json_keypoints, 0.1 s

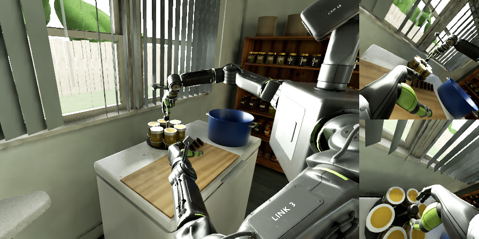R 587 -470 183, 0 0 -100, 48 -88 0, 51, tips 15 14 125, 24 79 125, 6 80 125, -10 40 66, -21 39 60. L 397 -115 160, -40 -89 -20, -91 41 -1, 89, tips 15 6 124, 21 -97 127, 4 -100 125, -12 -100 121, -27 -96 106. Base. Camera 309 562 527, 18 -92 -34, -98 -20 4
{"right": {"points": [587.6, -470.1, 303.0, 570.0, -438.7, 183.2, 604.1, -501.1, 182.9], "thumb": [15.0, 13.7, 124.6], "index": [23.8, 79.4, 125.4], "middle": [6.2, 80.0, 125.0], "ring": [-9.9, 40.2, 66.2], "little": [-21.4, 38.9, 59.9]}, "left": {"points": [444.9, -7.4, 184.2, 347.4, -92.6, 159.2, 447.2, -137.1, 160.2], "thumb": [15.1, 5.8, 124.2], "index": [20.8, -97.5, 126.7], "middle": [4.1, -99.7, 125.1], "ring": [-12.5, -99.7, 121.5], "little": [-26.9, -96.2, 106.4]}, "base": [0.0, 0.0, 0.000]}

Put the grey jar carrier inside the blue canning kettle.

{"right": {"points": [588.1, -470.5, 282.4, 572.6, -443.0, 162.5, 602.5, -497.6, 162.3], "thumb": [16.0, 23.7, 123.6], "index": [23.8, 75.4, 125.4], "middle": [6.2, 76.0, 125.0], "ring": [-9.9, 40.2, 64.2], "little": [-21.4, 38.9, 57.9]}, "left": {"points": [445.1, -7.4, 184.2, 347.5, -92.5, 159.2, 447.5, -137.1, 160.2], "thumb": [15.0, 6.4, 124.2], "index": [21.1, -101.9, 124.8], "middle": [4.0, -100.5, 125.5], "ring": [-12.4, -100.6, 121.0], "little": [-27.7, -99.6, 104.5]}, "base": [0.0, -0.1, 0.000]}
